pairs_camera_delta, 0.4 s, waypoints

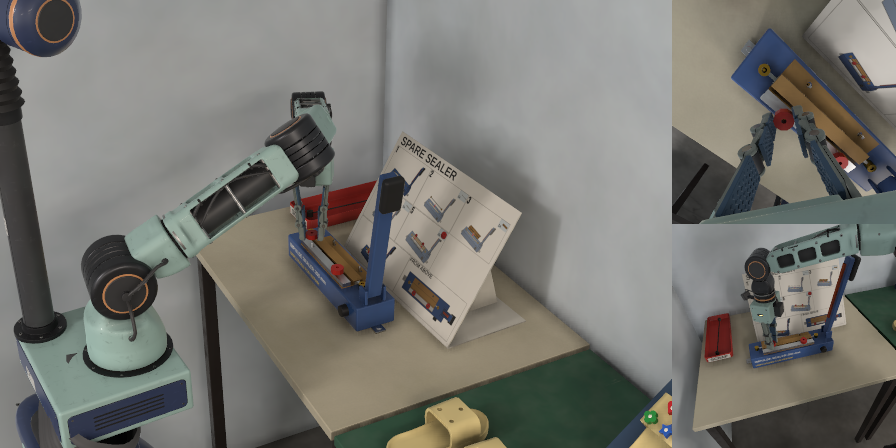R -52 12 2136, 1 87 50, 100 4 -9, 26. Camera 1979, 0 -87 -50

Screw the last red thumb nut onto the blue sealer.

position x=+1 y=+2 z=+1 rotation rx=+0.1 ry=+0.1 rz=+0.0 grip=-26
